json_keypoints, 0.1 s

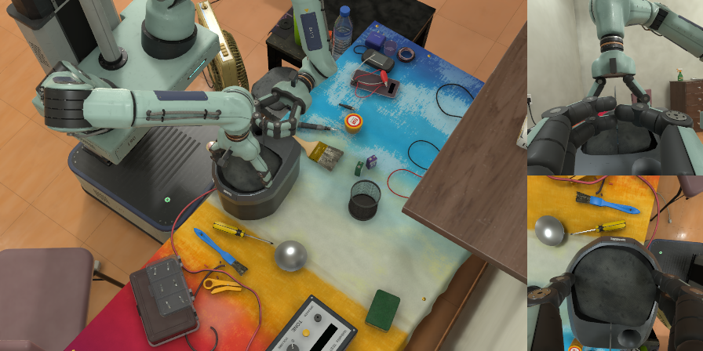R 544 -108 857, 0 -1 -100, -100 -2 0, 126, tips 0 -80 179, 15 66 179, -15 71 179. L 543 -4 917, 1 -99 14, -100 -1 -1, 0, tips 0 11 158, 15 -7 160, -15 -7 160. Camera 1104 -688 2341, -30 35 -89, 82 58 -4
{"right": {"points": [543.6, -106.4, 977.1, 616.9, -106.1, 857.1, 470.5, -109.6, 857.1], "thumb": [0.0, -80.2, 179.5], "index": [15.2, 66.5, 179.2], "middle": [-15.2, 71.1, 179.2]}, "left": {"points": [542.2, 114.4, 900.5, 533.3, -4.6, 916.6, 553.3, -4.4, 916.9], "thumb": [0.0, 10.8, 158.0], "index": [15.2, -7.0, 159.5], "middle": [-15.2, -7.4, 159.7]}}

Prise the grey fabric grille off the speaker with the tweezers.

{"right": {"points": [542.8, -109.1, 975.7, 615.7, -106.3, 855.8, 470.3, -108.5, 855.6], "thumb": [0.0, -80.9, 178.9], "index": [15.2, 68.5, 179.2], "middle": [-15.2, 68.7, 179.1]}, "left": {"points": [541.4, 113.2, 906.1, 532.2, -5.7, 922.6, 552.2, -5.6, 922.8], "thumb": [0.0, -12.2, 140.0], "index": [15.2, 13.0, 146.5], "middle": [-15.2, 12.7, 146.5]}}
